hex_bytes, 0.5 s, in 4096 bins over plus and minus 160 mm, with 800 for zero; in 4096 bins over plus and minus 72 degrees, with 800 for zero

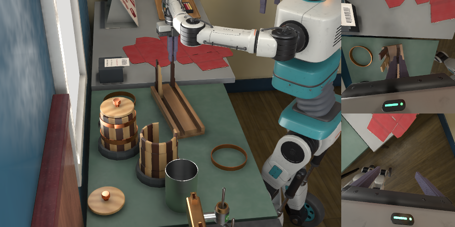R 462 809 2024, 0 100 0, 62 0 78, 128. L 10 946 1773, 0 100 0, 95 0 30, 7. Base. Camera 1130, 0 57 82, 100 0 0

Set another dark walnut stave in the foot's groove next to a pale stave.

80080080080080080000036D6567017F9804690FFF800800800
